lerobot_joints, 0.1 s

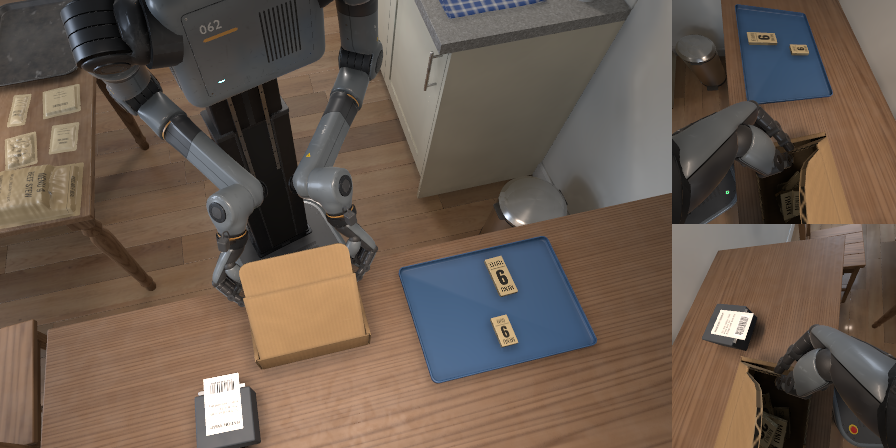R joints -37 6 -30 114 -40 -61 160, 370 -206 142, 75 23 -63, -23 -80 -56, 0, tips 14 38 123, 24 52 125, 6 45 64, -14 42 56. L joints -9 13 -51 103 -25 -67 154, 435 13 144, 50 -60 -63, -23 -79 57, 0, tips 15 -35 123, 24 -50 124, 6 -45 64, -14 -43 56. Torso joints 880. Base. Camera 786 -188 1147, -43 21 -88, 49 87 -3
{"right_j1.pos": -37.2, "right_j2.pos": 5.6, "right_j3.pos": -30.0, "right_j4.pos": 114.1, "right_j5.pos": -39.6, "right_j6.pos": -60.9, "right_j7.pos": 160.4, "right_grip.pos": 0, "right_thumb_x.pos": 14.2, "right_thumb_y.pos": 37.6, "right_thumb_z.pos": 123.4, "right_index_x.pos": 23.9, "right_index_y.pos": 52.0, "right_index_z.pos": 124.8, "right_middle_x.pos": 5.6, "right_middle_y.pos": 45.0, "right_middle_z.pos": 63.5, "right_ring_x.pos": -13.5, "right_ring_y.pos": 42.5, "right_ring_z.pos": 56.2, "left_j1.pos": -9.3, "left_j2.pos": 13.2, "left_j3.pos": -51.3, "left_j4.pos": 102.8, "left_j5.pos": -25.2, "left_j6.pos": -66.7, "left_j7.pos": 153.7, "left_grip.pos": 0, "left_thumb_x.pos": 14.7, "left_thumb_y.pos": -35.3, "left_thumb_z.pos": 123.0, "left_index_x.pos": 23.7, "left_index_y.pos": -49.8, "left_index_z.pos": 123.8, "left_middle_x.pos": 5.6, "left_middle_y.pos": -44.8, "left_middle_z.pos": 63.6, "left_ring_x.pos": -13.5, "left_ring_y.pos": -42.6, "left_ring_z.pos": 56.2, "t1.pos": 880.0, "forward.pos": 0.0, "left.pos": 0.0, "turn_left.pos": 0.0}

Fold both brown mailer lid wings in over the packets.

{"right_j1.pos": -37.4, "right_j2.pos": 7.8, "right_j3.pos": -29.6, "right_j4.pos": 113.3, "right_j5.pos": -38.0, "right_j6.pos": -58.6, "right_j7.pos": 158.8, "right_grip.pos": 0, "right_thumb_x.pos": 22.9, "right_thumb_y.pos": 55.1, "right_thumb_z.pos": 117.4, "right_index_x.pos": 22.7, "right_index_y.pos": 37.9, "right_index_z.pos": 118.8, "right_middle_x.pos": 5.6, "right_middle_y.pos": 45.0, "right_middle_z.pos": 63.4, "right_ring_x.pos": -13.4, "right_ring_y.pos": 42.5, "right_ring_z.pos": 56.1, "left_j1.pos": -9.6, "left_j2.pos": 14.0, "left_j3.pos": -50.3, "left_j4.pos": 102.0, "left_j5.pos": -23.9, "left_j6.pos": -64.3, "left_j7.pos": 150.2, "left_grip.pos": 0, "left_thumb_x.pos": 22.7, "left_thumb_y.pos": -52.3, "left_thumb_z.pos": 118.0, "left_index_x.pos": 22.7, "left_index_y.pos": -38.8, "left_index_z.pos": 118.8, "left_middle_x.pos": 5.6, "left_middle_y.pos": -44.9, "left_middle_z.pos": 63.6, "left_ring_x.pos": -13.4, "left_ring_y.pos": -42.6, "left_ring_z.pos": 56.1, "t1.pos": 879.7, "forward.pos": 0.0, "left.pos": 0.0, "turn_left.pos": 0.0}
